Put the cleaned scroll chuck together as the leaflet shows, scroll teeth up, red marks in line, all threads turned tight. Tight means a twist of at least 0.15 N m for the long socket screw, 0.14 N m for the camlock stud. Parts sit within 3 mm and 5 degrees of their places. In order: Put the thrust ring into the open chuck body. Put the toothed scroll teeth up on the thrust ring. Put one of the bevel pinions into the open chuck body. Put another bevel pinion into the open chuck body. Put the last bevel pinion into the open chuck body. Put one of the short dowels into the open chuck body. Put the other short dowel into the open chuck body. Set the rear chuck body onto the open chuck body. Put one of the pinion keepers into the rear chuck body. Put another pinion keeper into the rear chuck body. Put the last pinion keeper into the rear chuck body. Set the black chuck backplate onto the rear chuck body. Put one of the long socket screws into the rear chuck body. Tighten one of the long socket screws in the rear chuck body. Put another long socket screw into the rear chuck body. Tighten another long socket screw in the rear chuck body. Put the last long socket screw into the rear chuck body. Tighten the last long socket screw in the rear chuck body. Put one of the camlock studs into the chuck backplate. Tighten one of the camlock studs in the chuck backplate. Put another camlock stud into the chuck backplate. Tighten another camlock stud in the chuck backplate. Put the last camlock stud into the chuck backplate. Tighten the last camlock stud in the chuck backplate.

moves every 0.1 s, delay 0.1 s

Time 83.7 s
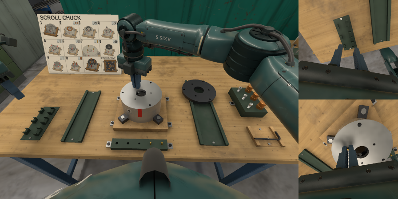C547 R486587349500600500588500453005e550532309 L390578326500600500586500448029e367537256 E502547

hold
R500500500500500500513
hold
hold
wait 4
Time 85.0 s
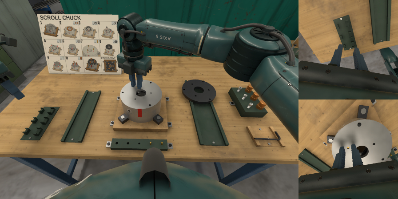C547 R486585349500600500589500453018e551530309 L390578326500600500586500448029e367537256 E502547

R509489470500493500500
R513489455500489500500
R515492444499487500500e535490497
R517499439499486500500
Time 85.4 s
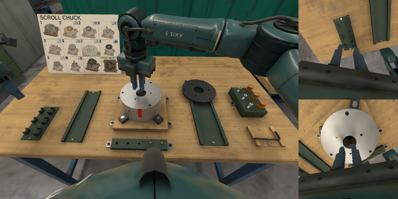C547 R490581334500600501594500465018e563527309 L390578326500600500586500448029e367537256 E502547

R517508439499486500500
R516520441499486500500
R514531450499488500500
R510540463499491499500
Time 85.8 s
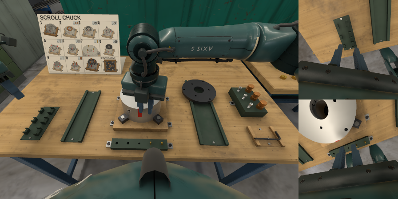C547 R498588307500600501599501486018e573529307 L390578326500600500586500448029e367537256 E502547

R506540478499495500500
R502533489
R501521497
R500513499
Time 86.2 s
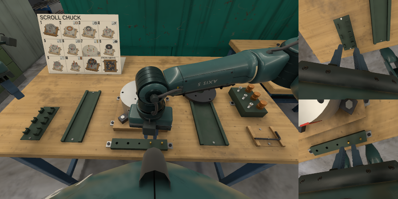C547 R499601301500600500600500490018e574537307 L390578326500600500586500448029e367537256 E502547

R500509500
hold
R500501500
hold
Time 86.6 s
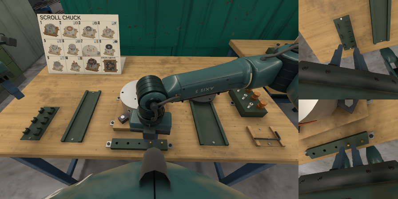C547 R499604301500600500600500490018e574538308 L390578326500600500586500448029e367537256 E502547

hold
R500506500500499499500
R500512500
R500514500
R500512500
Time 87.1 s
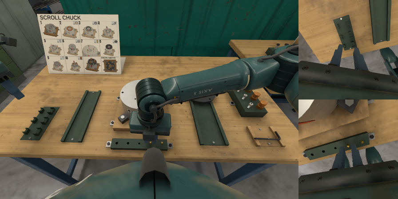C547 R499608301500600500600500491018e573540308 L390578326500600500586500448029e367537256 E502547

R500508500
hold
hold
hold
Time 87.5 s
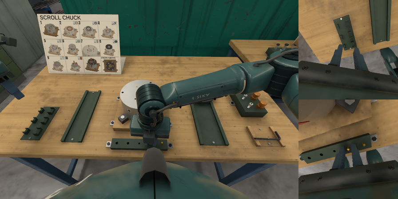C547 R499610301501600500600499491018e573541308 L390578326500600500586500448029e367537256 E502547

R500500500500500500482
hold
hold
hold
hold
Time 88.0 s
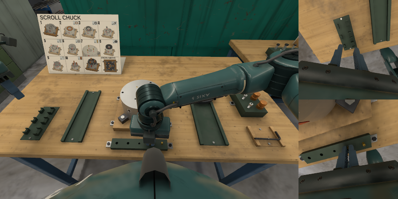C547 R499610301501600500600499491005e573541308 L390578326500600500586500448029e367537256 E502547

hold
R500496500
R500489500
R500477501
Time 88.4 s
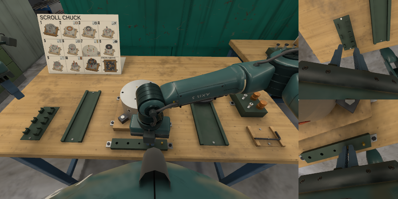C547 R499608301500600500600500491005e573540308 L390578326500600500586500448029e367537256 E502547

R499463504
R496452511
R491445520
R485449533
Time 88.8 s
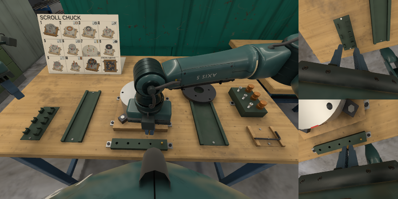C547 R498588306500600500600500491005e572530308 L390578326500600500586500448029e367537256 E502547

R480461545
R478476552
R478492551
R482503542
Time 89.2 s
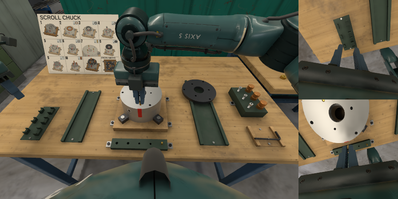C547 R489577325501600499600499491005e562525309 L390578326500600500586500448029e367537256 E502547

R488510527501500501500
R494512514
R498511505
R500508501
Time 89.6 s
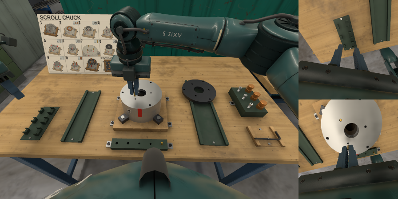C547 R485581333500600500600500491005e557528309 L390578326500600500586500448029e367537256 E502547

hold
hold
hold
R500502500
R500504500
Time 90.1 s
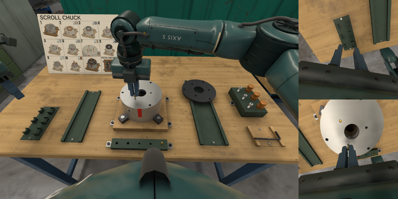C547 R486582333500600500600500491005e557529309 L390578326500600500586500448029e367537256 E502547

R500505500
R500506500
R500506499
R500506499
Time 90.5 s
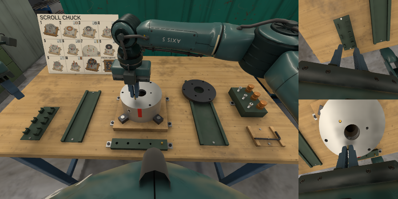C547 R486584333500600500600500491005e557530309 L390578326500600500586500448029e367537256 E502547

R500506500
R500505500
R500505500
R500504500
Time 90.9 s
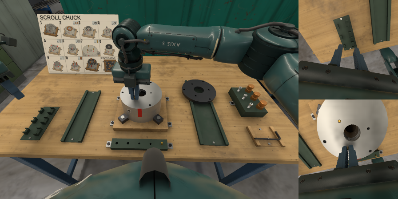C547 R486586333500600500600500491005e557531309 L390578326500600500586500448029e367537256 E502547

hold
hold
R500500500500500500513
hold
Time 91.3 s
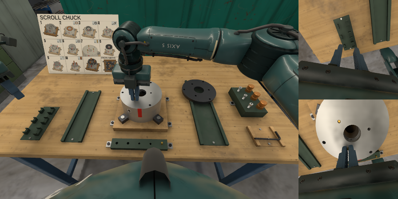C547 R486587333500600500600500491010e557531309 L390578326500600500586500448029e367537256 E502547

hold
hold
hold
R501496500
R501491499
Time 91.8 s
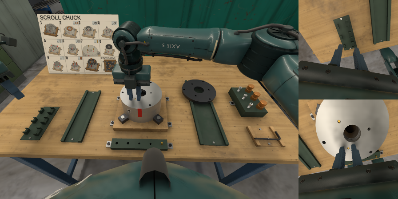C547 R486587333500600500600500491018e557531309 L390578326500600500586500448029e367537256 E502547

R507488490500501500500e509489499
R516489479500503500500
R526493465500504500500
R534497455500505500500
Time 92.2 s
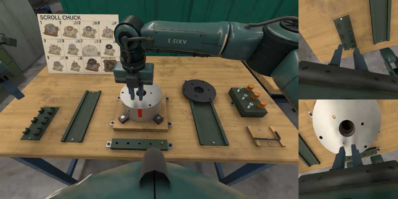C547 R492582324500600500599500488018e566527308 L390578326500600500586500448029e367537256 E502547

R538507450500506500500
R537519450499506500500
R530532459499505499500
R521540471499503499500
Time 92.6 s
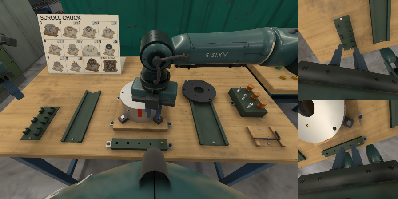C547 R506589305500600501598501480018e582530305 L390578326500600500586500448029e367537256 E502547

R511537484499502500500
R504528493
R501519498
R500512500
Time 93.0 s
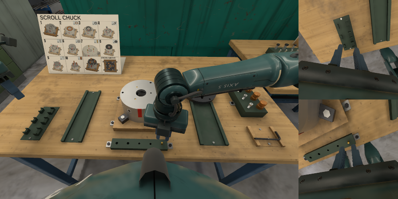C547 R510601301500600500598500478018e584537304 L390578326500600500586500448029e367537256 E502547

R500506500
hold
hold
R500506500
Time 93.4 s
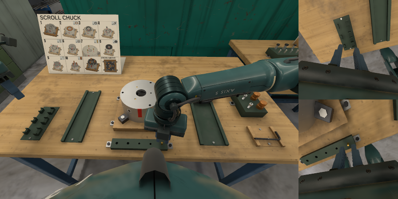C547 R510604301500600500598500478018e584538304 L390578326500600500586500448029e367537256 E502547

R499513501500500499500
R499515501
R500513500
hold
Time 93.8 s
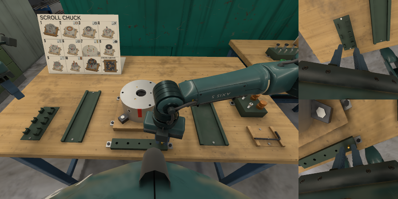C547 R509609301501600500598499478018e583541305 L390578326500600500586500448029e367537256 E502547

R500502500
R500500500
hold
R500500500500500500482
R500500500
